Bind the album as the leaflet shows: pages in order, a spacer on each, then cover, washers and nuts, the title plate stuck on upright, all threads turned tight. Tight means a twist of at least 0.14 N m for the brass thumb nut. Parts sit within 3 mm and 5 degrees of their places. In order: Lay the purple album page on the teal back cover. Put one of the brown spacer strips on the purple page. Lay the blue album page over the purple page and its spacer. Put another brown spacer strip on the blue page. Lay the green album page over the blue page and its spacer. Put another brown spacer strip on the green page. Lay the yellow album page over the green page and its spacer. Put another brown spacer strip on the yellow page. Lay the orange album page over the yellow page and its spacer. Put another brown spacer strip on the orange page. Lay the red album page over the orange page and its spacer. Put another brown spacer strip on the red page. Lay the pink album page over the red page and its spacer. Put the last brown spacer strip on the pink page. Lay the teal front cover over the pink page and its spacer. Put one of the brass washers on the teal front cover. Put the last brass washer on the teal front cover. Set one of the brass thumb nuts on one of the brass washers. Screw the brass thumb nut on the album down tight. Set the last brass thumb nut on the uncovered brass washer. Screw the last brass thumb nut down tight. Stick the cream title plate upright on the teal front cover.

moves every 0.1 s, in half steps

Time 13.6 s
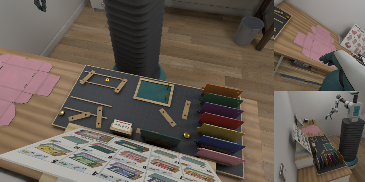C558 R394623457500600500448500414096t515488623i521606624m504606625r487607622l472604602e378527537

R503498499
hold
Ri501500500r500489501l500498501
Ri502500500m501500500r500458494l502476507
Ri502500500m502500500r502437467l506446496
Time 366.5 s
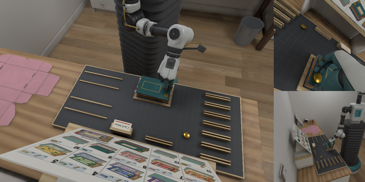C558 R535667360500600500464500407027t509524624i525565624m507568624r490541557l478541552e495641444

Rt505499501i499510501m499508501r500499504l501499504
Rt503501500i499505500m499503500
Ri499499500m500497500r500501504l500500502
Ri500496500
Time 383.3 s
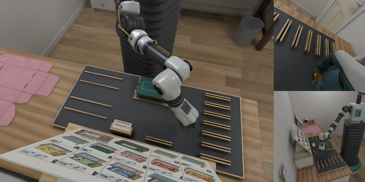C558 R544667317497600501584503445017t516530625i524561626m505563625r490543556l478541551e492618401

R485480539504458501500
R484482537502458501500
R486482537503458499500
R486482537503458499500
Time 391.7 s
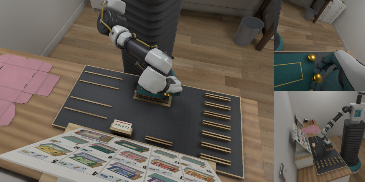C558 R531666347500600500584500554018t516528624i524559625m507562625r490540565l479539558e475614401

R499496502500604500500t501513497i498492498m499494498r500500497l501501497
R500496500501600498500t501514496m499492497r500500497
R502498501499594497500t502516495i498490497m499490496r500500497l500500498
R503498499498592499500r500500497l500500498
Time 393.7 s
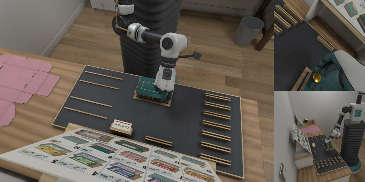C558 R530666346499600501490500400030t516523625i525567625m506569625r490541558l479540552e485637430

R505494504499372497500t499499500i499506500r500499507l500500504
R507494505499372497500l500499503
R507494505501380498500i500499500r500500504l500500502
R507494505501388498500m501500500r500500502
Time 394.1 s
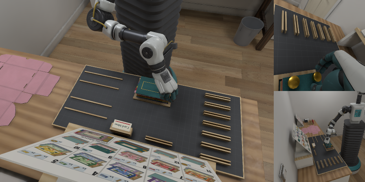C558 R531666347498600500565501424033t515523625i524571625m506570625r490540564l478540557e459624422

R505494504500400496500r500500502l500500502
R502494505500404496500
R502494505501408498500
R503494503501408498500l501500501
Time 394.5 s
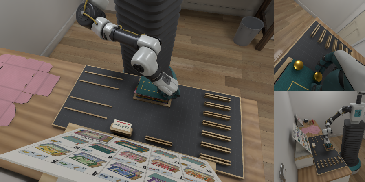C558 R530666347499600500597501476032t515523625i524570625m507570625r490540566l478539559e453612411

R506494502501406498500
R504494501501404498500t500506500i500495500m500495500
R503494503501396498500
R500494504501392498500t500505500i500495500m500495500
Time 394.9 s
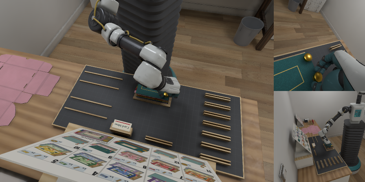C558 R530666347499600500592501540023t515528625i524566625m507566625r490540566l479539559e466614404

R502492505501418498500t500505500i500495500m500495500
Rt500505500i500495500m500495500
R503494503500490500500t499500500i500495500m500495500
Ri500495500m500499499
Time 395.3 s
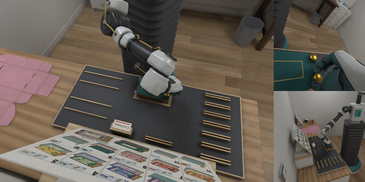C558 R531666347500600500578500563019t516527625i524561626m507562626r490540566l479539559e478615400

Rt499500499i500494500
Rt500508498i499498499m499496499
Rt500515496i499496498m499493498r500500498l500500498
Rt501518495i499495497m499492497r500500497
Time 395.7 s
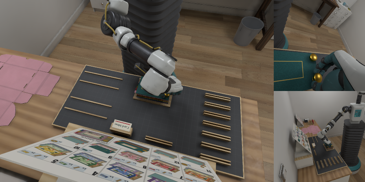C558 R531666347500600500578500563017t516529625i524559625m506562626r490540565l479539558e479615400

Ri499494498r500500497l501500497
R501494503500504500500t500515496m500492497r500500497
R501496503500536500500r500500497l501500498
R500496500497578501500r500500497l500500498
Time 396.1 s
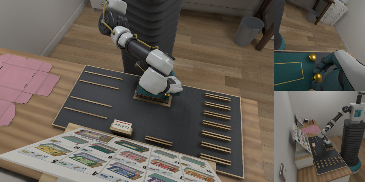C558 R531666347500600500582500557016t516529625i524559625m506562626r490540562l479539556e476615401

R499496502498602499500
R499496502498602499500t501516496i498493498m500491497r500501497l500500498
R499496502501596498500t501518495i498492497m499490496l500501498
R502496501500592500500t502520494i498491497m499488495r500501498l500501498
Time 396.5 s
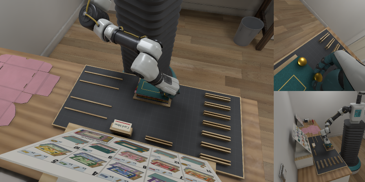C558 R531666347500600500600501495016t515530625i524559626m507562626r490541558l479540553e457612407

R502496501498590499500r500501498
R503496499498590499500t501519494m500489495l500501499
R500496500498594499500t500514496i499494498m500492497r499501499l500501499
R500494500500598500500r499501499
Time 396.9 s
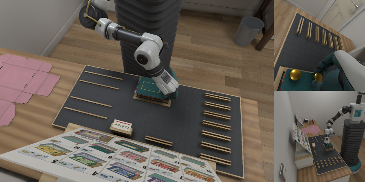C558 R531666347500600500574500433016t516530625i524559626m506562626r490542557l478541551e454618417

R500494500499606502500r500501499
R499496497499616502500t500516495i499493497m500490496r500501499
R499496497499622502500t501518495i498492497
R498496499499626502500t501520494i498491497m499489496
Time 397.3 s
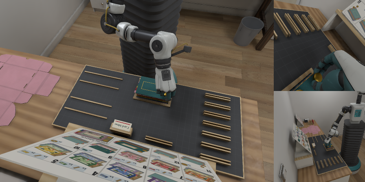C558 R531666346501600500506500400016t516530625i524559625m507562626r490543556l478542551e472633428

R498496499499626502500t500516495i498493498m499491496r500501500
R497496501499624502500t500514496i499494498m499492497
R497496501501592503500t500506499i500497499m500496499
R497496503501548503500t500499500i500501500m501500500r500499500
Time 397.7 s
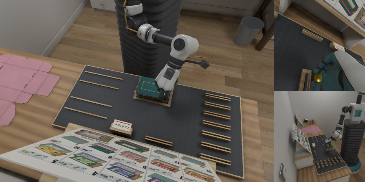C558 R531666346500600500439501421017t516529625i524559625m507562626r490543556l478542551e497637429

R497496503499482502500t500498500i500503500m501503500
R499496504500422500500t500497500i500505500m500505500
R500496504500384500500t500493499i500510499m500509499r500499502l500499502
R501494503498374499500t499494499i500508500m499506499r500499504l500499503
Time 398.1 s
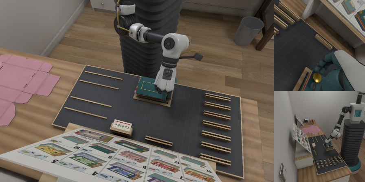C558 R530666346499600501484501401030t516523625i524567625m507569625r490542557l478541552e487637431

R503496503498370499500t499497499l501497504
R505496504501372498500t499501500r500499506l501499505
R507496505501378498500
R507494505501388498500t500502500r500499504l500500503
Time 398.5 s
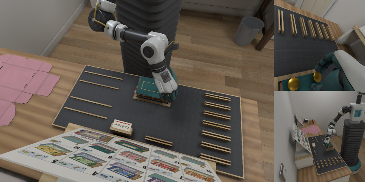C558 R531666347499600500561501421033t515522625i524570625m506571625r490540564l479539558e460626422

R504494506499398497500
R502494505501402498500r500500502l500500502
R503496503501406498500
R504494501501410496500
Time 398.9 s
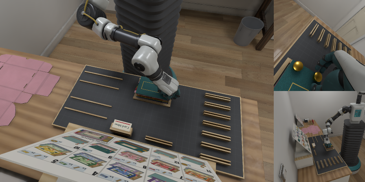C558 R531666347498600500594502466032t515523624i524570625m506571625r490540566l478539560e453613412

R503494503501408496500
R501494503501406498500t500502500i500498500m500498500
R503494503501400498500t500505500i500495500m500496500
R503496503501390498500m500496500
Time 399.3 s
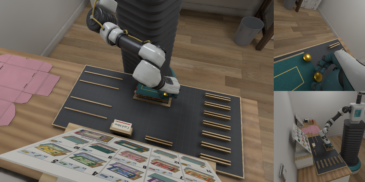C558 R530666347499600499594501535026t515526624i524567625m506568625r490540566l478539560e464613404

R504494506501408498500t500504500i500495500m500496500
R504494506503450499500t500504500i500495500m500496500
Rt500499500i500495500m500496500
R499496504500498500500t499500500i500495500m500496500
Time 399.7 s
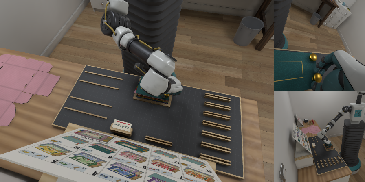C558 R531666347500600501578499562020t516527625i524561626m506563625r490540566l478539560e478614400

Ri500495500m500495500
R501496503i500494500m500501500
Rt500507499i499498499m500498499
Rt501514496i498496497m500495497r500500498l500500498
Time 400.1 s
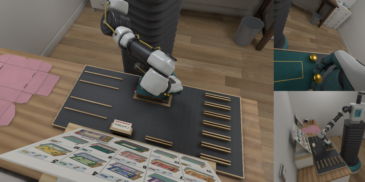C558 R531666347500600500578500563018t515527625i524559626m506562625r490540566l478539560e479615400

Rt501516495i498495497m500494497r500500497l501500497
R501496503500502500500t501514496i499494498m500494498
R501496503499536502500i499493498r500500497l501501497
R502496501499578502500r500500497
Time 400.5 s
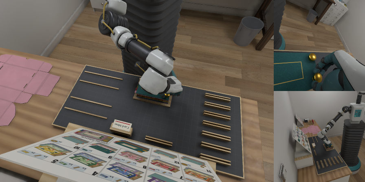C558 R531666347499600500586500551016t515529624i524559625m506562625r490540562l479540556e476615401

R499496502500604500500r500500497l500500498
R497496501498604499500t501515496i498492497m499492497r500500497l500500498
R499496502498598499500t502517495i498491497m499491496l500500498
R502496501498594499500t503517495r500501497l500501498
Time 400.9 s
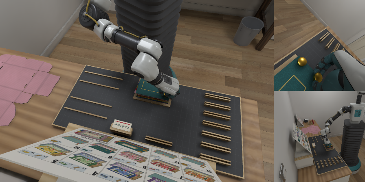C558 R531666347499600500599501486016t514530624i524559625m506562625r491540559l479540553e457612408

R502496501499590497500l500501498
R502496501499592497500
R502496501498594499500t502513497i498493498m500493498r499501499l500501498
R500494500500600500500t501511497m500494498
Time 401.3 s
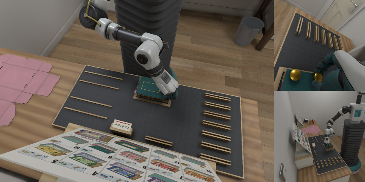C558 R531666347500600500573500432016t515530624i524559626m506562625r490541557l478542551e454618417

R501494498499608502500t501513496i498492497m500493497r499501499
R501496498499618502500t502515495i498491496m500491496r500502499
R498498499499624502500t501514496i498492497m500493497
R498496499499624502500t502516495i498492497m500492497
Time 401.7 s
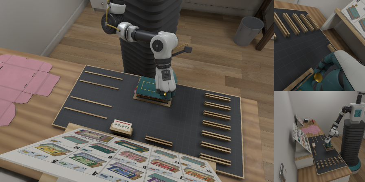C558 R531666346501600500504500400016t515529624i524559625m506562625r490543556l478542550e473633429

R497496501501626503500t502518495i498491497
R497496501501622503500t501515495i499492497m500493497
R497496501499588502500t500506499i499497499m500497499
R499496502499542504500t500499500i500501500m500501500
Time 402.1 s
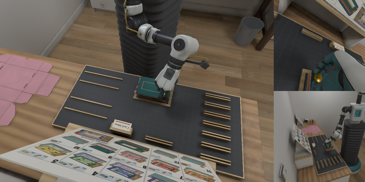C558 R531666346501600500439500421017t515528624i524559625m506562625r490543556l478542550e497637429

R499496504499474502500t500497500i500503500m500503500
R499494504500418500500t500496500i500505500m500505500
R499496504500384500500t500494500i500511500m500507500r500498504l500499503
R501496503500374500500r500499503
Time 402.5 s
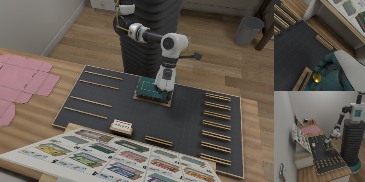C558 R530666346500600500477500403027t515524624i524565625m506567625r490543557l478541551e486637431

R505496504500372500500t500499500i500505500r500498507l501498506
R505494504501372498500r500500504l500499503
R507496505501380498500r500500504
R505496504501390496500r500500502l500500502
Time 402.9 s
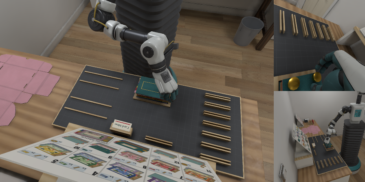C558 R531666347498600500563501422033t515523624i524571625m506571625r490541563l478540556e460625422

R504496506501398496500r500500502
R502494505499404497500
R503494503501408498500r500499501l500500502
R501496503501408498500r500499501
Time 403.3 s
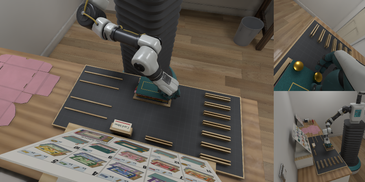C558 R531666347498600500597501474033t515523624i524570625m506571625r490541565l478540559e453613411

R502494501501406498500r500499501l501500501
R501494503501402498500t500505500i500496500m500496500
R503494503501396498500i500495500m500495500
R502496505503390499500t500505500i500495500
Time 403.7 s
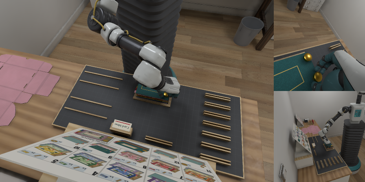C558 R530666347499600499592501539024t515527624i524566625m506567625r490540566l479540559e465613404

R504494506503416499500t500504500i500495500m500495500
R505494504503458499500t500504500i500495500m500495500
Rt499500500i500495500m500495500
Ri500495500m501500500
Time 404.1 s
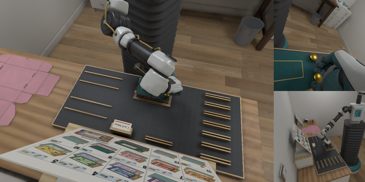C558 R531666347500600500578500563020t516527625i524561626m506562626r490540566l479540559e479615400

Rt499504499i500499500m500499500
Rt500512497i499497499m500496498r500500499l500500499
R501496503t501519495i498494498m499492497r500500497l500500497
Rt501521494i498492497m500490496
Ri498491497r500500497l501500498
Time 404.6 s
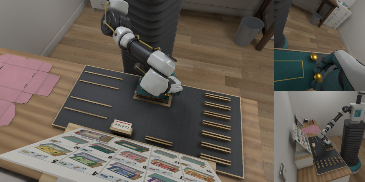C558 R531666347500600500578500562016t517530625i524560625m506562625r490540563l479540557e479615400

Rm500490496r500500497l501501498
R501496503498520499500l501501498
R500496500497560501500i499491497r500500497l500500498
R500496500499594502500l500500498
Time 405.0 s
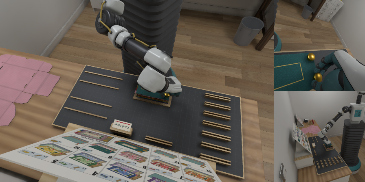C558 R531666347499600500591501542016t516530625i524560625m506562625r490540560l479540554e473615402

R499496502500606500500r500501497l500500498
R499496502499602497500
R501496503499596497500l500501498
R502496501498592499500m499489495r499501499
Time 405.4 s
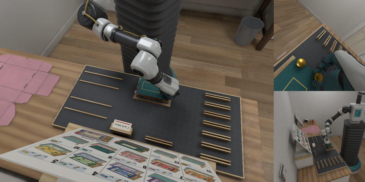C558 R531666347500600500599500485016t515530625i524560625m506562626r491541557l479541552e455612409

R502496501498590499500
R501496498498592499500
R501496498500598500500r500501499
R501496498500604500500
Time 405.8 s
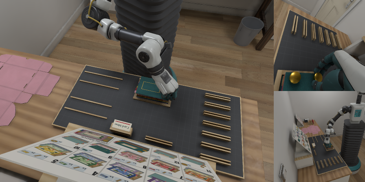C558 R531666347500600501566500425016t516530625i524560625m506562625r490542556l478541551e455620418

R499496497499614502500
R499496497499622502500
R498494499499624504500
R498496499499624504500
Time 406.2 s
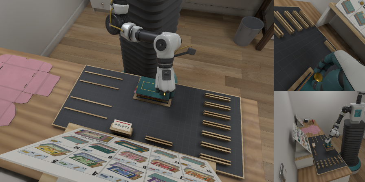C558 R531666347501600501491501400016t516530625i524560625m506562625r490542556l478541551e477635430

R496496500499624504500
R497496501499604502500t501511497i499495498m500495498
R497494501499562502500t500501500i500499500m500499500
R497494501499504502500t500498500i500502500m500502500
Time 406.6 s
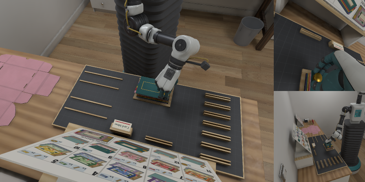C558 R531666346500600500439500421017t516529625i524560625m506562625r490542556l478541551e498636429

R497496503499438502500t500497500i500504500m500504500
R499496504500394500500t500494500i500510500m500508500r500499502l500499501
R500496504500374500500t499494499r500499504l500499503
R503494503500370500500t499497499m500504500l500499503
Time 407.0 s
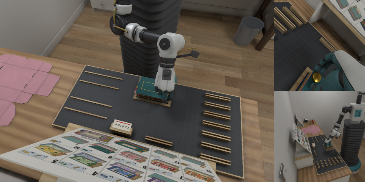C558 R530666346499600500499500400033t516522625i524570625m506570626r490541559l478540553e482636430

R505496504500372500500r500499506l501499505
R507496505501376498500t499501500l500500503
R507496505501386496500r500499505l500500503
R504494506501394496500r500500502
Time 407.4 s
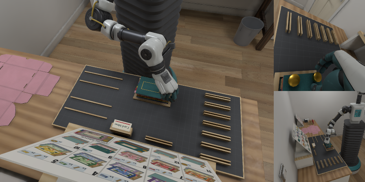C558 R531666347499600500570501429033t515523624i524571626m506571625r490540565l478540557e458623420

R504494506500402496500t500501500r500500502l500500502
R502496505499406497500
R503496503501408498500
R503494503501406498500l501499501
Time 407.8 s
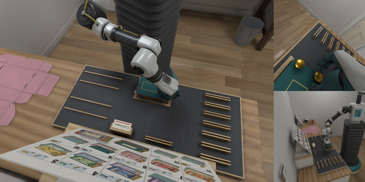C558 R531666347499600500599501483032t515523624i524571626m506571625r490540566l478540559e454612410

R504494501501406498500
R501494503501398498500t500505500i499494500m500495500
R503496503503390499500
R504494506503402499500t500505500i500494500m500495500
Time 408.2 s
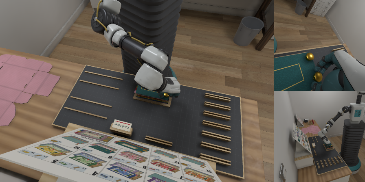C558 R530666347500600500587501549023t515527624i523565626m506566626r490540566l479539560e469614403

R506494507503440499500t500504500i500494500m500495500
Rt500499500i500494500m500495500
Ri500494500m500494500
Ri500494500m500499500
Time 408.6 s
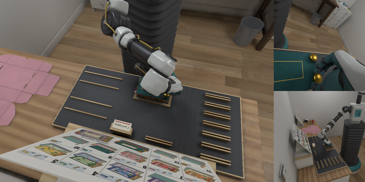C558 R531666347500600500578500563020t516526625i524559626m506561626r490540566l479539560e479615400

Ri500493499
Rt500509498i499497498m500496498r500500499
R500496500498520499500t501515497i499496498m500492497r500500497l500500497
R500498500498562499500t500511497i499497498m500495498l501500497
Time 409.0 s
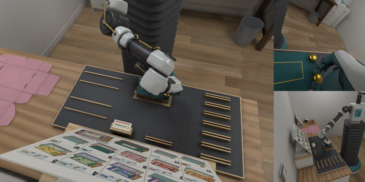C558 R531666347500600500580500560017t516527624i524558625m506561626r490540565l479539559e478615400

R500496500498596499500t500512497i499495498m500494498r500500497
R499496502500606500500t500513497i498493498m500493497r500500497l501501497
R500496500500600500500t501515496i498492497m500491496r500500497
R500496500500596500500t502516495i498491497m499489495r500500497l500500498
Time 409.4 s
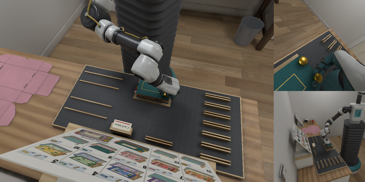C558 R531666347499600500600501492016t515529624i524558625m507562626r490540561l479540555e458612407

R502496501498592499500t502517494i498490496m499488495r500500497l500500498
R502494501498590499500l500500498
R500494500498592499500t501517495r500501498l500501498
R500494500498596499500t501516496i498492497m499490496
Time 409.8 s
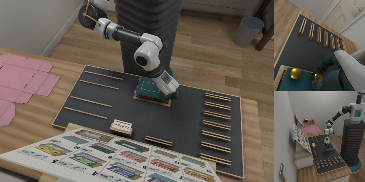C558 R531666347500600500577500437015t516529624i524557625m506561625r491540558l479540552e453617416

R500496500498604499500t500512497i499494498m499492497r499501498l500501499
R498498499499614502500t501514496i498493498m500491497r499501499l500501499
R498498499499622502500t501516495i498492497m500490496
R498498499501626503500t501518495i498491497r500502499
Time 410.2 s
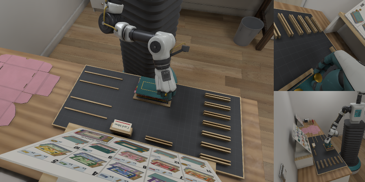C558 R531666346501600500512500401016t517529624i524558625m506561626r490541557l478542551e470632428

R497498501501626503500
R497496503501624503500
R499496504499604502500t500510497i499495498m500494497
R499496504499564502500t500501500i500499500m500499500r500499500
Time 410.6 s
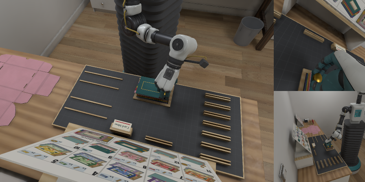C558 R531666346501600500441500419016t517528624i524558625m506561626r490543556l478542551e496637430

R499496504499504502500t500498500i500502500m500502500
R499494504502438501500t500496500i500504500m500504500
R499496504502394501500t500493499i501512499m500509499r500499502l500499501
R501496503500374500500t499493499i500513499r500499504l500499503
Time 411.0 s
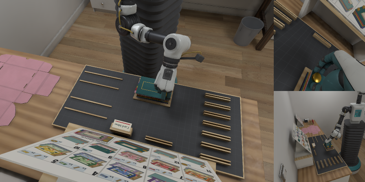C558 R530666346499600501478501402030t517522624i525566625m506568625r490541557l478541552e489637431

R503496503498372499500t499498500i499508500m500505500l500499503
R505494504498370499500t499502500i499502500m500501500r500499506l501499505
R505494504499376497500l500500503
R505494504501386498500i500499500r500500504l500500503
